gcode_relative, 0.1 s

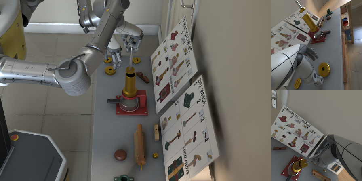R 610 59 333, 0 -1 -100, 99 17 -1, 0, tips 17 39 134, 17 62 135, 7 49 68, -11 47 60. L 475 286 61, 0 0 -100, -77 64 0, 69, tips 12 -8 134, 26 -94 136, 7 -94 136, -11 -44 71. Camera 817 -1324 1397, -9 73 -68, 98 17 5

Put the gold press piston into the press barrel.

T1 G91 G1 X-0.6 Y1.7 Z-0.4
T2 G91 G1 X0.0 Y0.0 Z0.0 A0.0 B0.0 C0.0 S69.6
